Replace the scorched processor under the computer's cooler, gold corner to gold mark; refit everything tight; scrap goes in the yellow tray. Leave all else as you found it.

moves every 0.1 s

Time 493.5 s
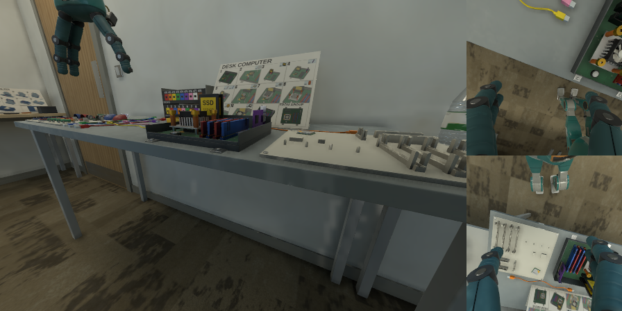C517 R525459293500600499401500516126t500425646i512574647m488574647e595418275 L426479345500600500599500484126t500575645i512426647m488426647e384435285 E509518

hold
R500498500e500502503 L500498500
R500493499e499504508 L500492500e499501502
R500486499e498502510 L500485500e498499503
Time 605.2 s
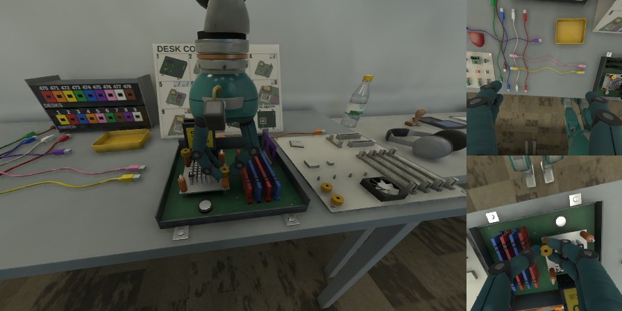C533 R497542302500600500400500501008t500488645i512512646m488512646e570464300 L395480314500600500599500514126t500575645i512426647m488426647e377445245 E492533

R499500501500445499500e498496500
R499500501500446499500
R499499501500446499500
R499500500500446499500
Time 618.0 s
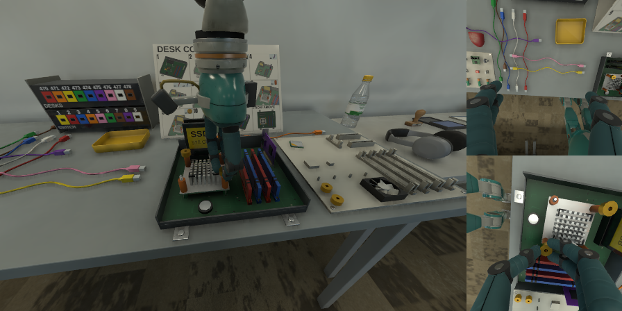C533 R497542301500600500457500590008t500487645i512513646m488512646e570465300 L395480314500600500599500514126t500575645i512426647m488426647e377445245 E492533

R501500501500445499500
R500500501500445499500
R500500501500446500500e500496500
R500499501500446500500
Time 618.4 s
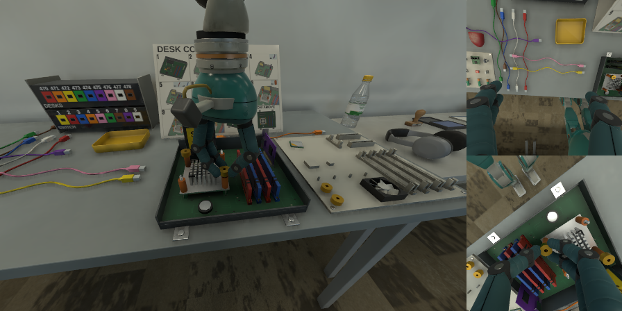C533 R497542302500600500409500540008t500487645i512512646m488512646e569464300 L395480314500600500599500514126t500575645i512426647m488426647e377445245 E492533

R500499501500446499500
R500500501500445499500
R499500501500445500500
R499500501500446500500e499496500
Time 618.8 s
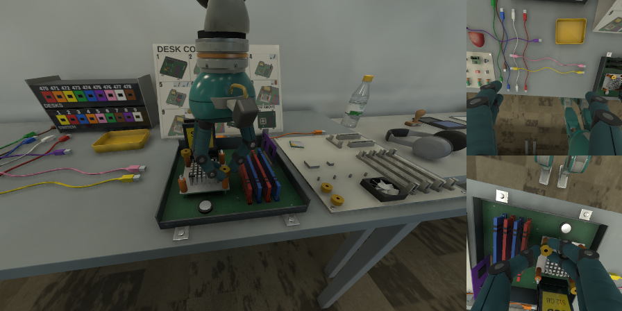C533 R497542302499600500412500453008t500487645i512512646m488512646e570464300 L395480314500600500599500514126t500575645i512426647m488426647e377445245 E492533

R499500500500446499500
R499499500500445499500
R499499500500445499500
R499500500500446499500
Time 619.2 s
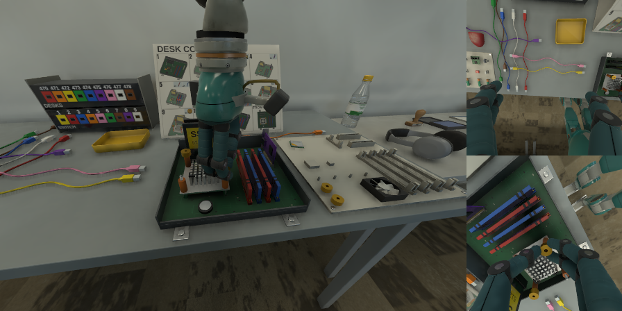C533 R497541302500600500472500404008t500487645i512512646m488512646e569463300 L395480314500600500599500514126t500575645i512426647m488426647e377445245 E492533

R499500500500446499500e498497500
R499499499500446500500
R499499499500445500500
R500500499500445499500
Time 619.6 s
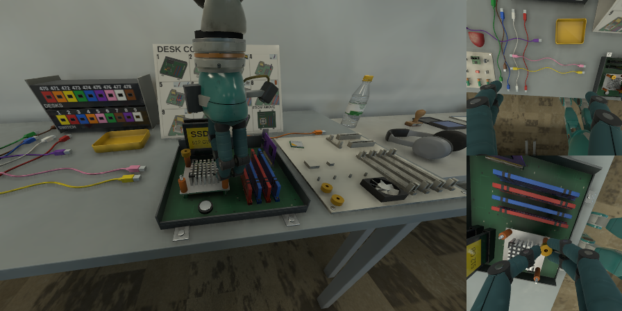C533 R496542302500600500550500414008t500487645i512512646m488512646e569463300 L395480314500600500599500514126t500575645i512426647m488426647e377445245 E492533

R500500499500446499500e498497501
R500499499500446499500
R500499499500450500500t500512495i500491497m500490496
R500500499500467500500t500504499i500497499m500497499
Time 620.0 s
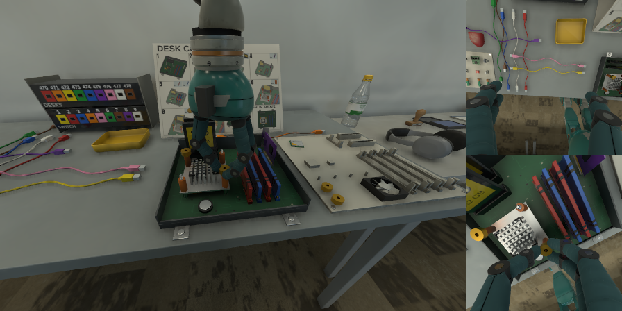C533 R496541302500600500593500464008t500487645i512513646m488512646e568462300 L395480314500600500599500514126t500575645i512426647m488426647e377445245 E492533

R501500500500491500500t500499500i500501500m500501500
R501500501500519500500t500498500i500502500m500502500
R501500501500541500500t500497500i500503500m500503500e500498499
R501500501500551501500t500497500i500504500m500504500
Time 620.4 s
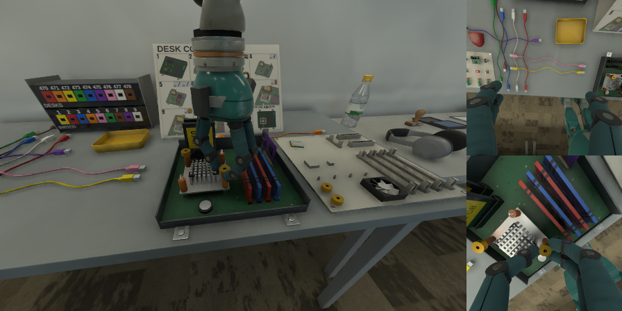C533 R496541302500600499585500447014t500484646i512515646m488514647e568462300 L395480314500600500599500514126t500575645i512426647m488426647e377445245 E492533

R500500501501552501500t500498499
R501501500500553500500
R500499500500553500500m500501500e500498501
R501499500500553501500t500499500m500501500
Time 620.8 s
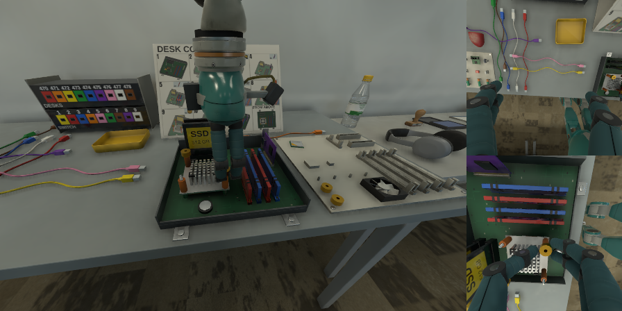C533 R497541302500600500513500401019t500482645i512518646m488517647e569462300 L395480314500600500599500514126t500575645i512426647m488426647e377445245 E492533

R501500500500552501500
R501500500500552500500i500501500m500501500e500500500
R501500500500552500500
R500500499500552501500
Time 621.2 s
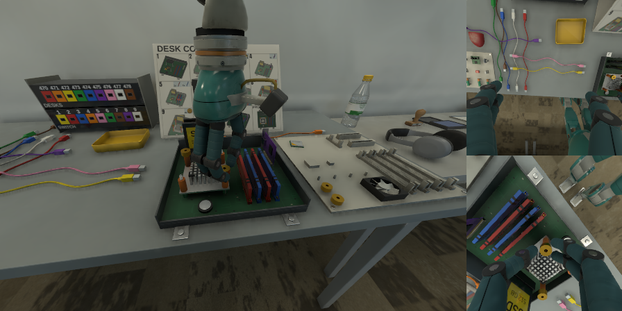C533 R497541302500600500440500420020t500481645i512518646m488518647e569462300 L395480314500600500599500514126t500575645i512426647m488426647e377445245 E492533

R501500499500552501500e501500500
R501500500500552500500
R500500500500552500500
R500500499500553501500
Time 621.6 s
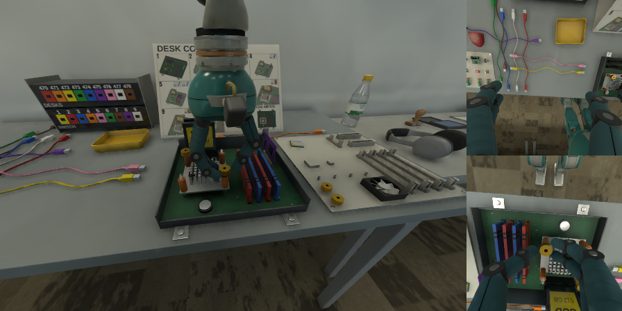C533 R497541302500600500403500475020t500481645i512519646m488518647e569463300 L395480314500600500599500514126t500575645i512426647m488426647e377445245 E492533

R500500499500553501500e501500499
R500500499500553501500
R499500499500552500500
R500501498500552500500e499501501
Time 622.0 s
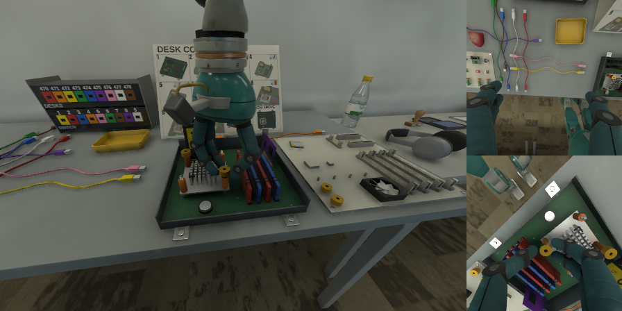C533 R497541301500600500419500558020t500481645i512519646m488518647e569464300 L395481314500600500599500514126t500575645i512426647m488426647e377445245 E492533

R499500499500552501500
R499500500500552501500
R499500500500552500500
R499500500500552500500e499500500
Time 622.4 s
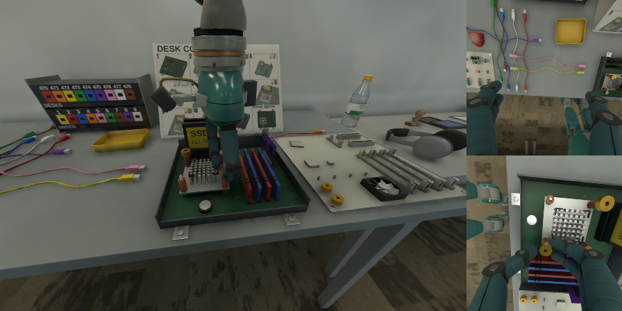C533 R497541301500600500473500596020t500481645i512519646m488518647e569465300 L395480314500600500599500514126t500575645i512426647m488426647e377445245 E492533

R499500500500548501500t500503500i500496500m500495500
R500500500500531501500t500504500
R500500500500512500500t500504500i500496500m500495500
Rt500504500i500495500m500494500
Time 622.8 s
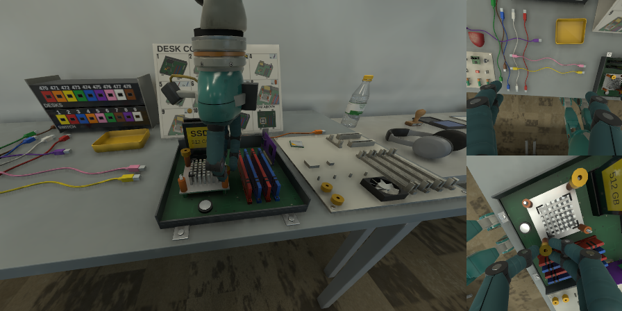C533 R497541301500600500520500598013t500485645i512515646m488514647e569465300 L395480314500600500599500514126t500575645i512426647m488426647e377445245 E492533

Rt500499500m500494500
R500500500i500495500m500499499
Rt500506498i500496499m500495498
Rt500514495i500493497m500491496
Rt500516493i500491495m500489495
R500500499500497500500t500512495i500492496m500491496
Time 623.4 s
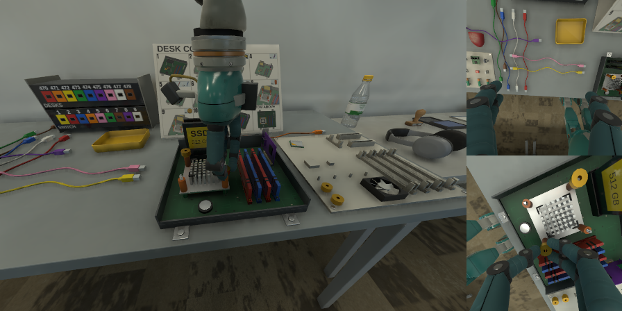C533 R497541301500600500520500598009t500486645i512512646m488512647e569465300 L395480314500600500599500514126t500575645i512426647m488426647e377445245 E492533

R500500500500479500500m500490496
R501499500500459500500t500511496i500491497
R501499500500449499500e500495500
R501499500500448499500
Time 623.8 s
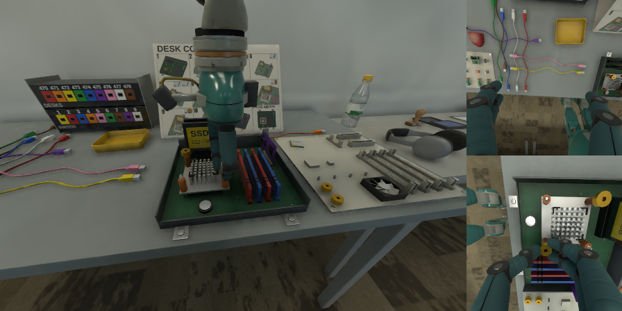C533 R497541301500600500471500596009t500487645i512513646m488512647e569464300 L395480314500600500599500514126t500575645i512426647m488426647e377445245 E492533

R501499501500448499500
R501499501500448500500
R501499501500447500500e500496500
R500499501500447499500
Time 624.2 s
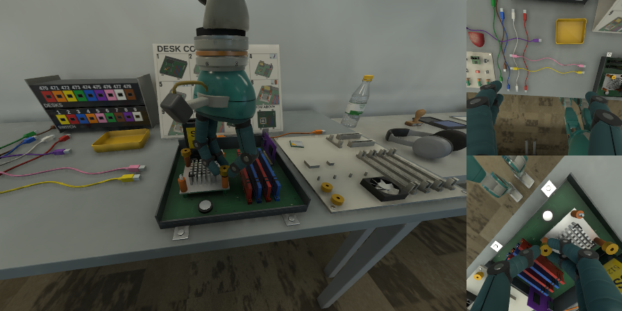C533 R497541302500600500412500548009t500487645i512513647m488512647e570463300 L395480314500600500599500514126t500575645i512426647m488426647e377445245 E492533

R500499501500447499500
R500499501500448500500
R500499501500448500500e500497500
R500499501500447499500
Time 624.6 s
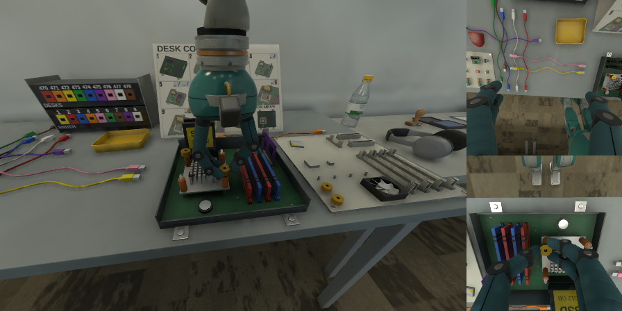C533 R497541302500600500404500473009t500487645i512512647m488512647e570463300 L395480314500600500599500514126t500575645i512426647m488426647e377445245 E492533

R500499501500447499500
R499498500500448499500
R499498500500448500500e499497500
R499499500500447500500t500512495i500490496
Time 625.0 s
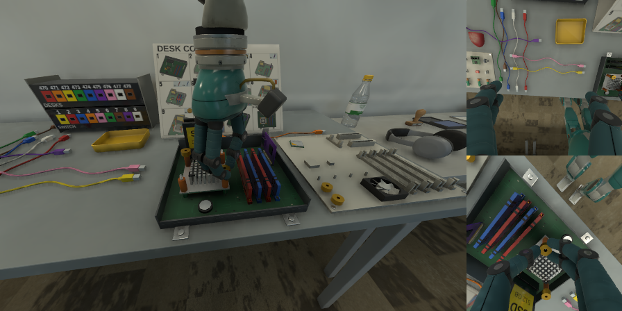C533 R497541302500600500450500413009t500486645i512512647m488512647e569462300 L395480314500600500599500514126t500575645i512426647m488426647e377445245 E492533

R499498500500447499500t500514493i500489495m500489495
R499498500500448499500t500516493i500488495m500487495
R499498500500448500500t500516492i500487494e499496500
R500500499500447500500
